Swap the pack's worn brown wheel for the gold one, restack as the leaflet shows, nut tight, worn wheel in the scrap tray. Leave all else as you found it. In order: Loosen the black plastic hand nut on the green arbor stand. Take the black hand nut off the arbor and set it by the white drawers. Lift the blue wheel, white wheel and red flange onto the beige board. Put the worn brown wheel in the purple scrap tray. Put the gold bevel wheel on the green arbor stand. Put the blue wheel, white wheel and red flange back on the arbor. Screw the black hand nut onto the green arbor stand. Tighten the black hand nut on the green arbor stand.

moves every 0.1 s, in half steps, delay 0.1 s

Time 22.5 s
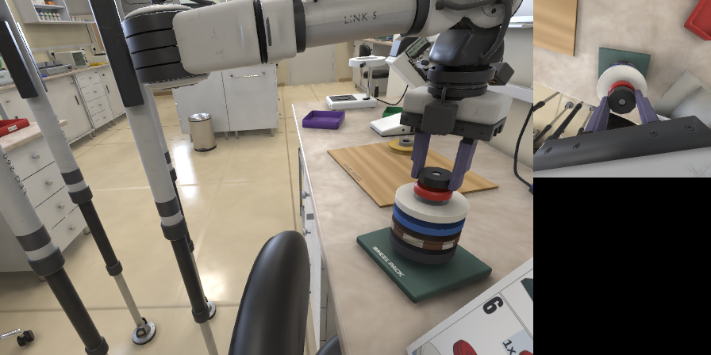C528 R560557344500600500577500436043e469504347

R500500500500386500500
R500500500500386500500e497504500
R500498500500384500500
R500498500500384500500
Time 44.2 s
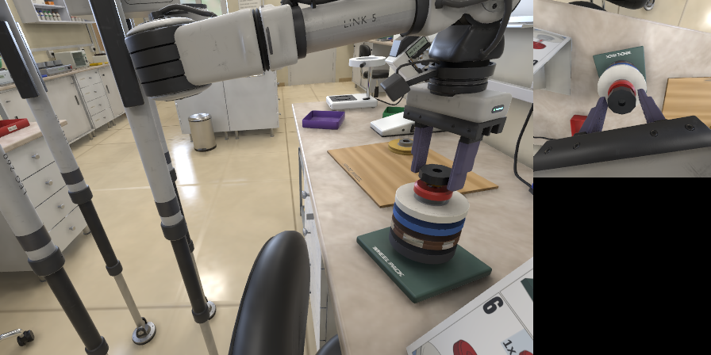C528 R560555344500600500483500599054e469507347

R500500500502614499500e497494500
R500500500502614499500
R500500500500616500500e500492500
R500500500501616502500
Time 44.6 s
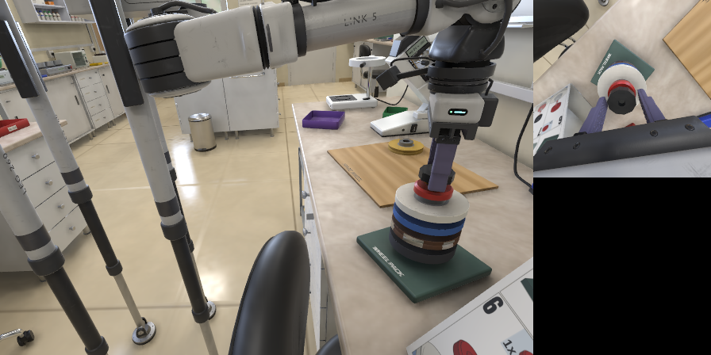C528 R559555344500600500559500581054e469506347

R500500500500616500500e503492500
R500502500500616500500
R500500500500614500500e496490501
R500500500502614499500
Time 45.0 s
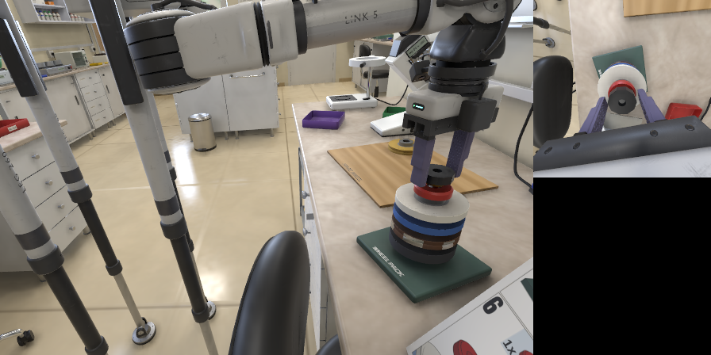C528 R560556344500600500599500512054e469505347

R499500498500616500500
R500498500500616500500e500494500
R500500500500614500500
R500498500500608500500e498488501
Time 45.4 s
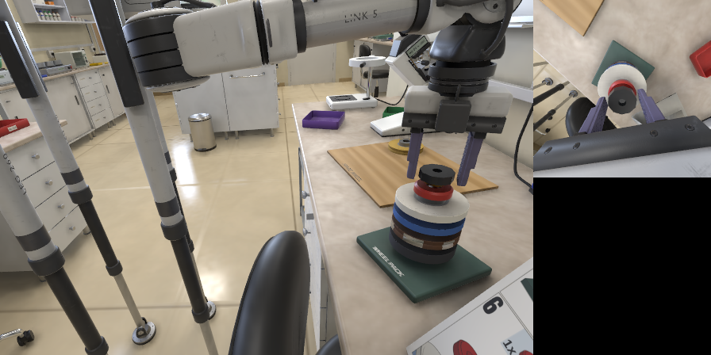C528 R560556344500600500578500437054e469504347

R500500500500570500500
R500500500500530500500
hold
hold
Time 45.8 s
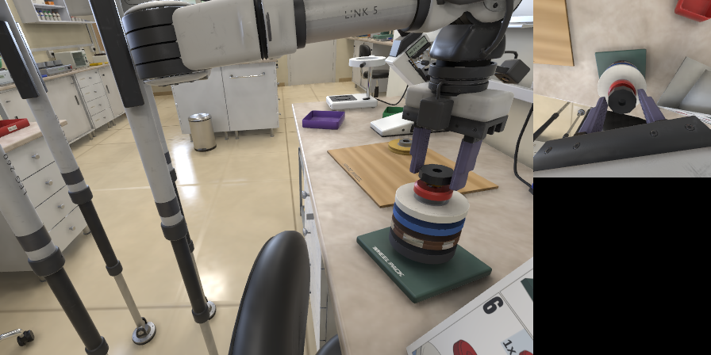C528 R559555344500600500545500411054e469503348

hold
R500500500500498500460
R500500500500498500460
R500500500500500500460
hold
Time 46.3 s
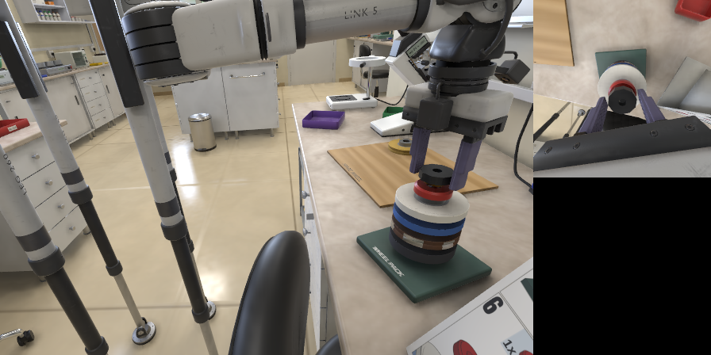C528 R559556344500600500546500411048e469503348

R500500500500500500460
R500500500500500500490
R500500500500476500490
R500498500500436500490
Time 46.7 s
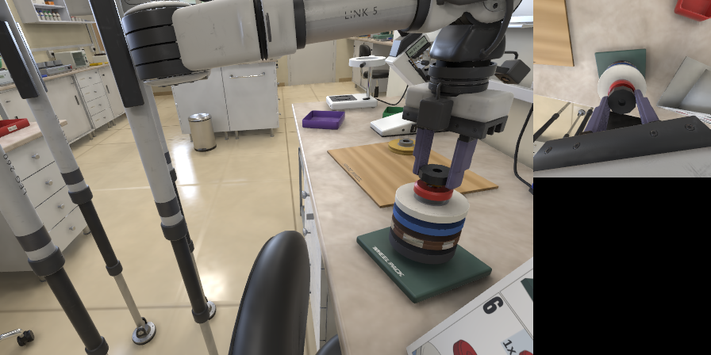C528 R560556344500600500550500413043e469503347

R498498501500404500500e497500500
R498498501500392500500
R498498501500390500500
R498498501500390500500e502508499
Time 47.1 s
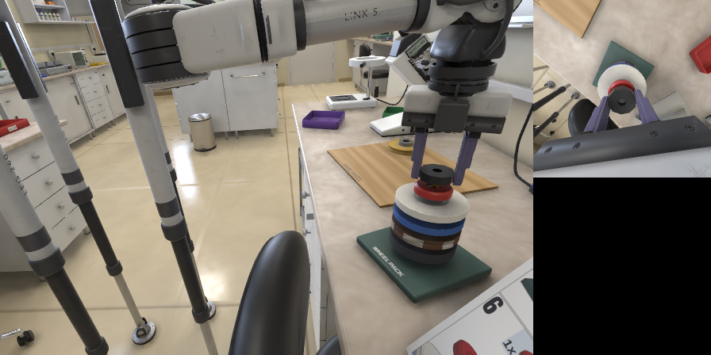C528 R560555344500600500594500467043e469505347

R498498501500390500500
R498498501500390500500e500498500
R498498501500390500500
R498498501500390500500
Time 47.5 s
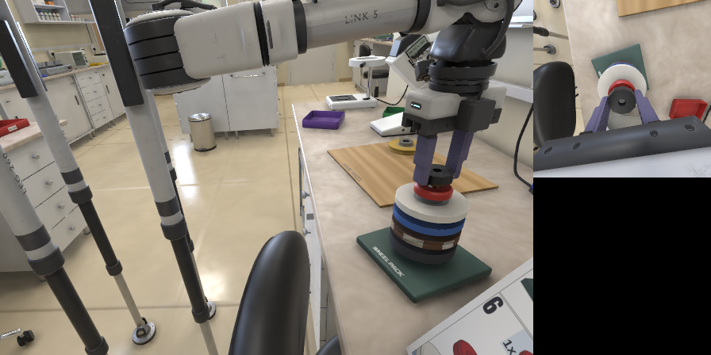C528 R560555344500600500591500542043e469505347

R498496501500390500500e500502500
R498496501500390500500
R498496501500390500500e500500500
R498496501500390500500
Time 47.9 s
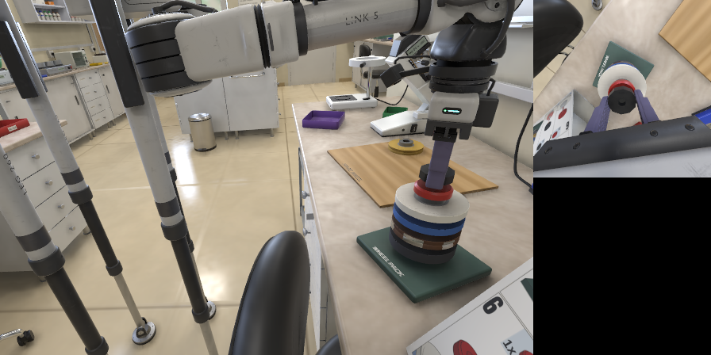C528 R560555344500600500536500593043e469506347

R498496501500390500500e497502500
R498496501500390500500
R498496501500390500500e500498500
R498496501500390500500
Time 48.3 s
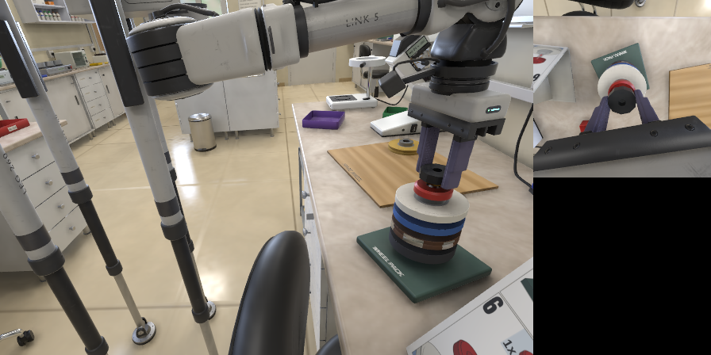C528 R560555344500600500461500592043e470507347

R498496501499388498500e494498500
R498496501500388500500
R498496501500390500500e497502500
R500494500500390500500
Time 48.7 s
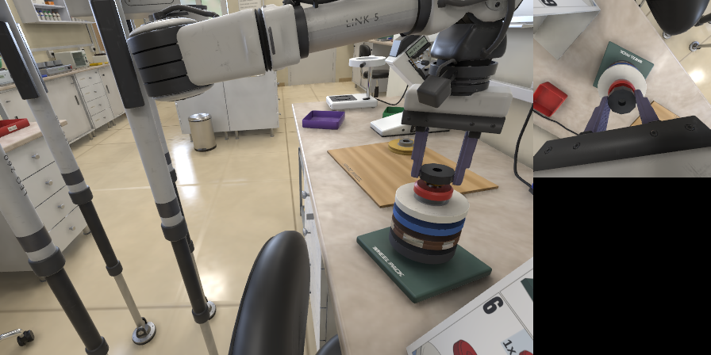C528 R560555344500600500408500538043e470508347

R500494500500390500500e500500500
R500494500499390498500
R498494501500390500500e500496500
R500494500500390500500
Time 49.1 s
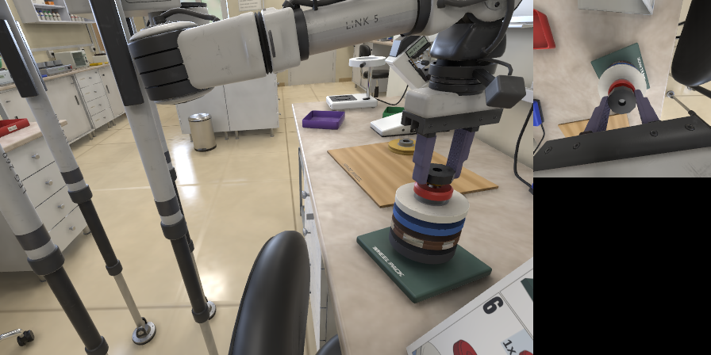C528 R560555344500600500407500463043e470508347

R500494500500390500500e496494501
R500494500500390500500
R500494500500412500500
R500494500500454500500
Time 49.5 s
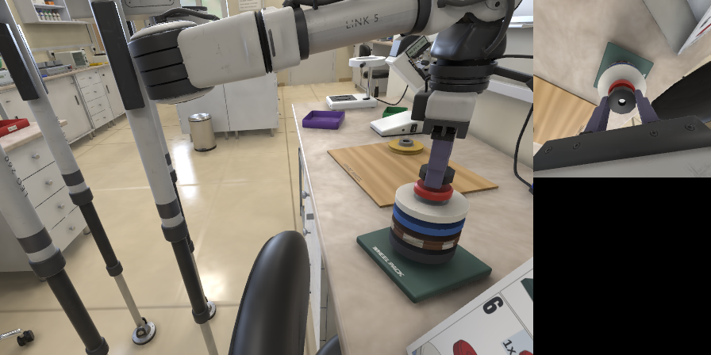C528 R560554344500600500455500411043e470508347

hold
hold
R498490501500500500500
R498476501
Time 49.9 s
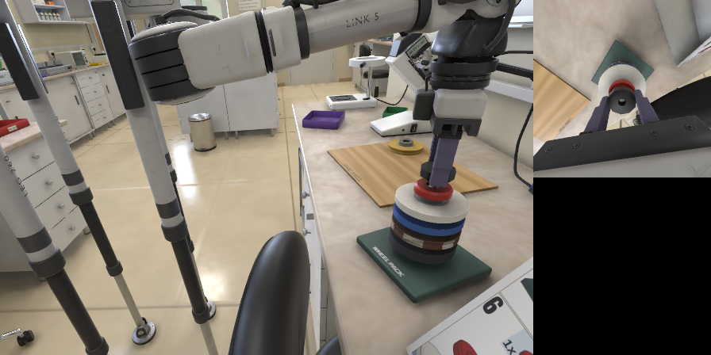C528 R560554344500600500460500408043e470508347

R498468501
R495468507
R484470533
R469474562500498500500e469488495
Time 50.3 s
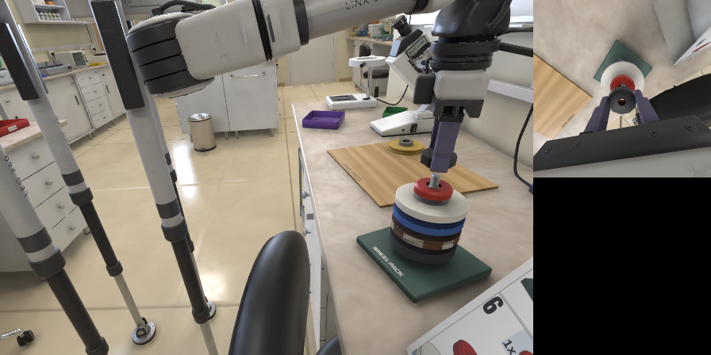C528 R558547346500600500460500408043e469506347

R456488586e459496493
R450504597500498500500e459504493
R451528596501496502500e462516493
R454546588e468524494
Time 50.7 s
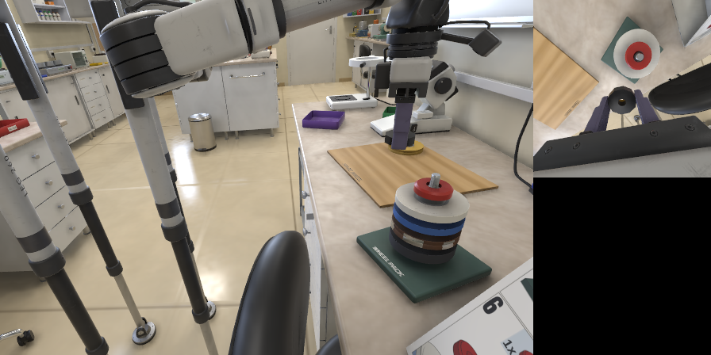C528 R549548364501600499462499407043e461506346

R461564574503498500500e478538496
R469576562e483542496
R477586547501498502500
R484588533
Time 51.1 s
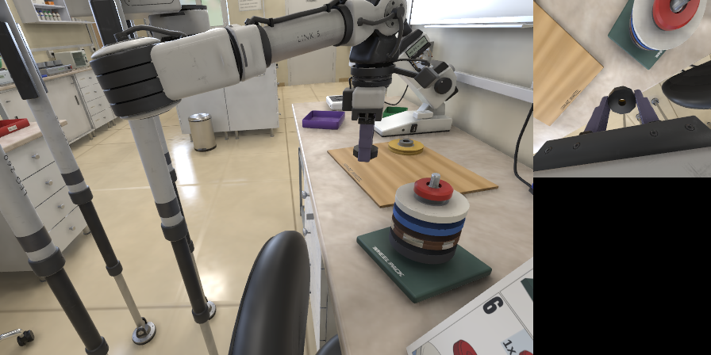C528 R542563377500600500463500407043e458514345

R489590523500496500500e493542501
R492590518
R494588511
R495582507500498500500
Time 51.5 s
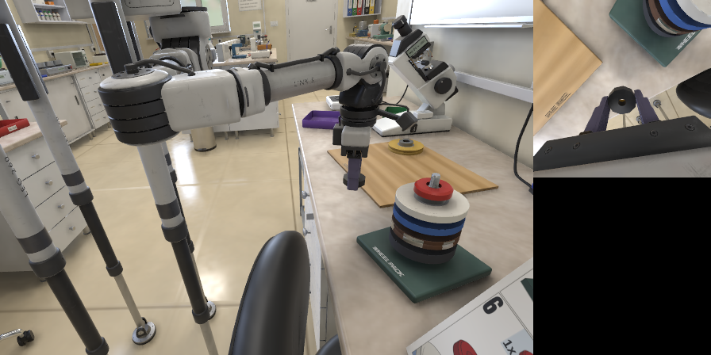C528 R540581381500600500465500406043e456523346

R498570504
R500556503
R500542500
R500530500
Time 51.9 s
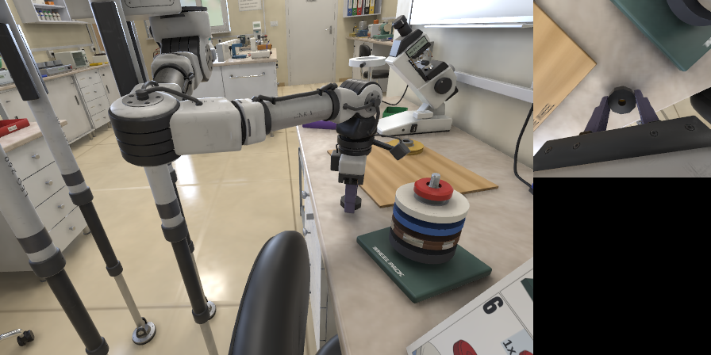C528 R540593382500600500466500406043e456530347

R500516500
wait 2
R500504500500500500540
R500500500500500500540
R500500500500500500540
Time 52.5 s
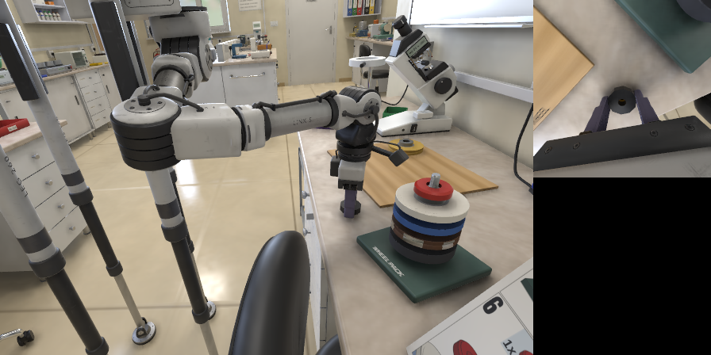C528 R540594382500600500466500406043e456531347

R500500500500500500540
R500498500500500500540
R500498500500500500540
hold
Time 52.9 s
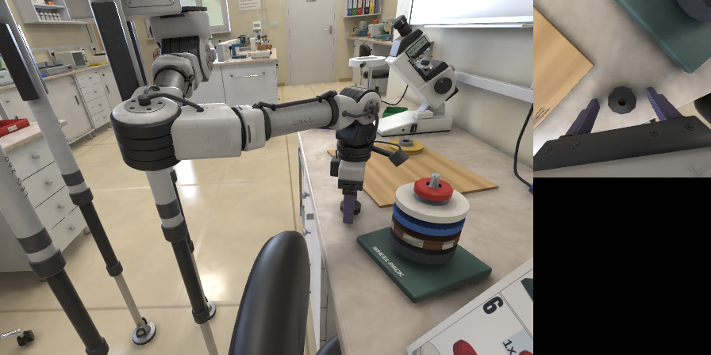C528 R540594382500600500466500406083e456530347

R500496500
R500480500
R500458500e502472496
R500434500
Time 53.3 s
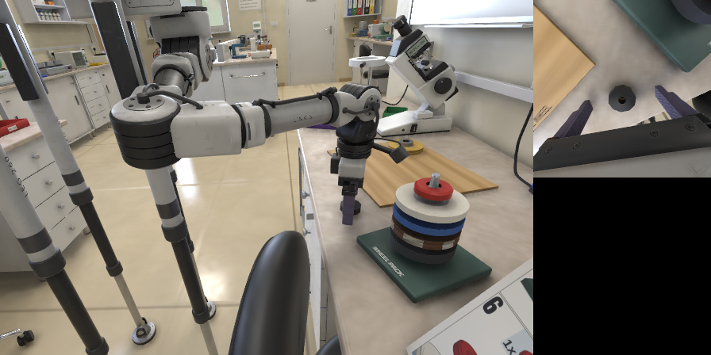C528 R540590382500600500466500406110e456528346

R500418497
R502412493
R506410489
R510410484e509452498
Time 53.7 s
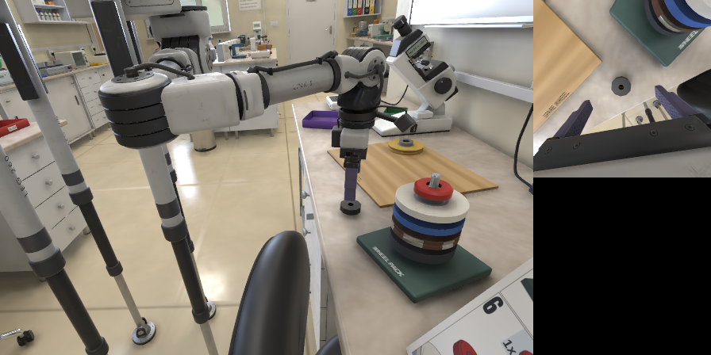C528 R540573380500600500466500406110e457520345

R511410477e506450498
R516414467
R523418456
R528430444e513462502
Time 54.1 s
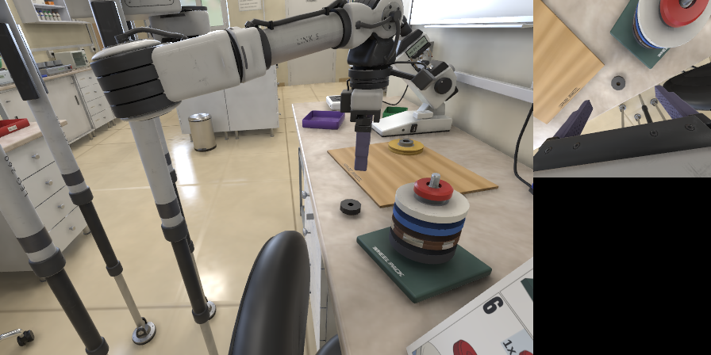C528 R544555374500600500466500406110e459511345

R534440433e520464504
R541456422e522474504
R546472412e532482506
R547490408e535490507
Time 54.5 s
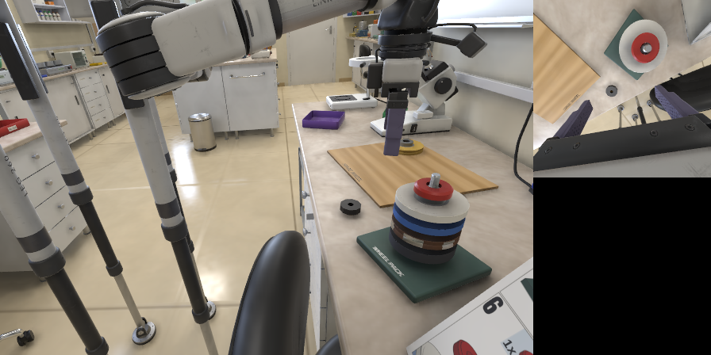C528 R552546359500600500466500406110e464505346

R546506412e538498507
R536522432
R524534455
R511526477
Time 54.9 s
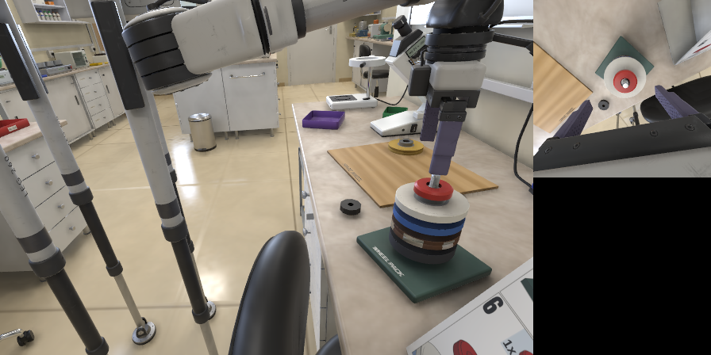C528 R559549345500600500466500406110e470506348

hold
R500502500
hold
hold
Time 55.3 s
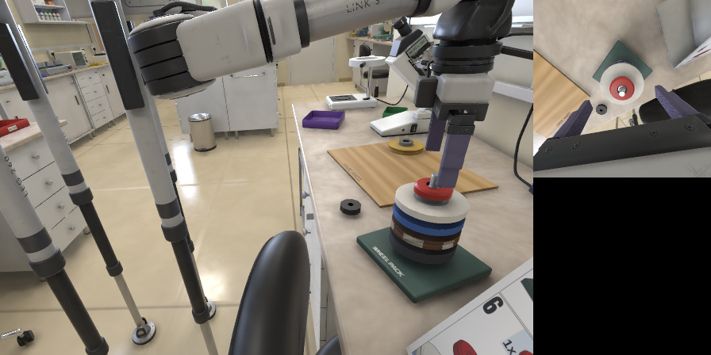C528 R559550344500600500466500406110e470507348

R500522500
R500546500
R500562500e495530494
R500564500e497530497
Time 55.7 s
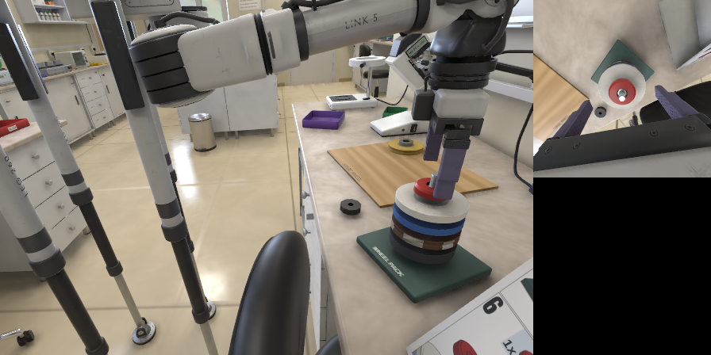C528 R559558344500600500466500406110e470511347

R500562500e496526498
R500560500
R500546500
R500534500
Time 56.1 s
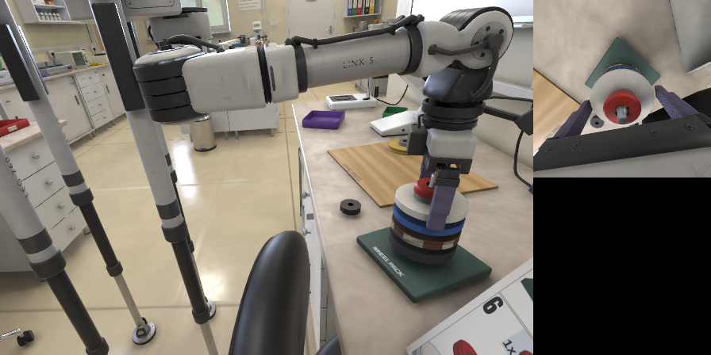C528 R560569344500600500466500406110e469516347

R500518500
R500508500
hold
hold
hold
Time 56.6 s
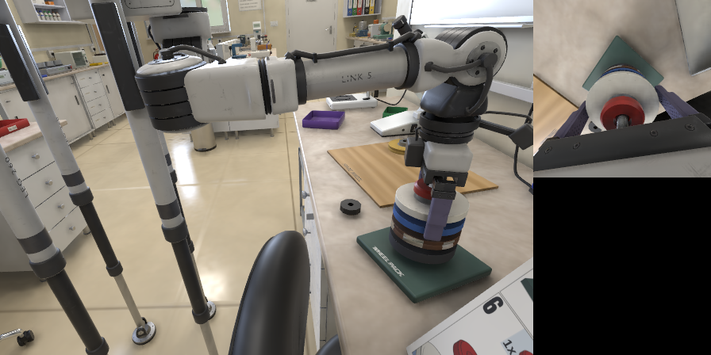C528 R559572344500600500466500406110e469518347

R500500500500500500460
R500500500500500500460
R500500500500500500460
R500500500500500500460
R500500500500500500490
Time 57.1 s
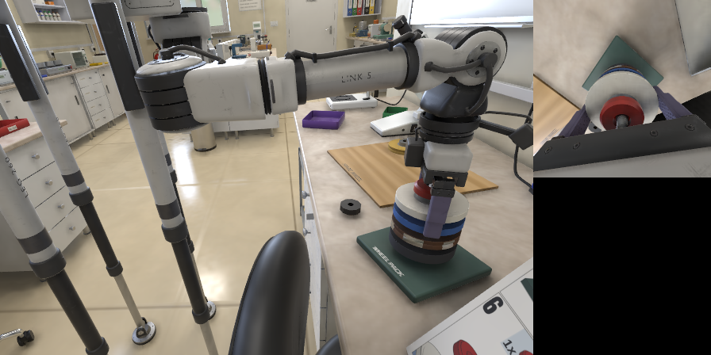C528 R559572344500600500466500406099e469518347

R500500500500500500490
R500486500500500500490
R500462500
R500438500
R500420500
R500418500e504456502
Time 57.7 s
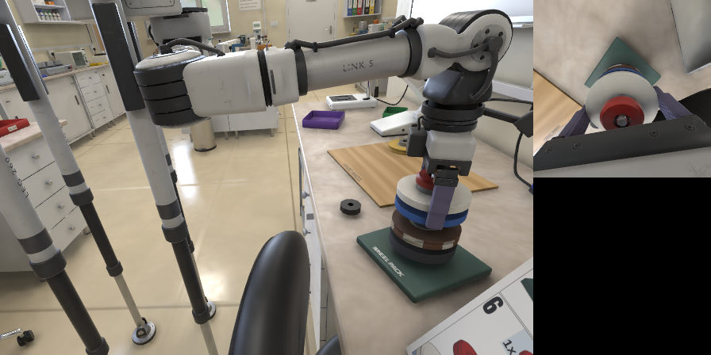C528 R559564344500600500466500406099e469514347

R501418502e503452503
R506428519e510458505
R512442548e517470507
R522460577e525482507
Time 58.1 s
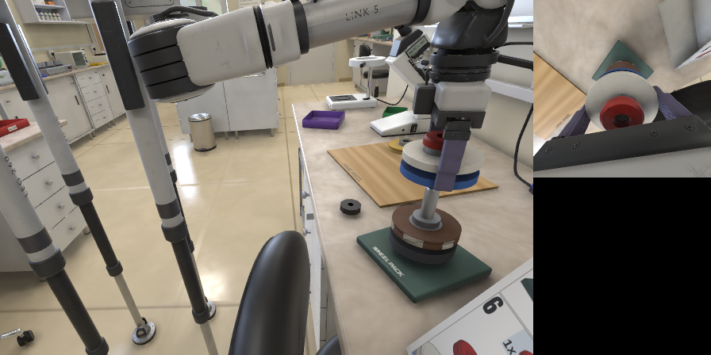C528 R560549346500600500466500406099e471506348

R526478597e532490509
R530492607e540492513
R531498608e542496514
R531498608e550496517
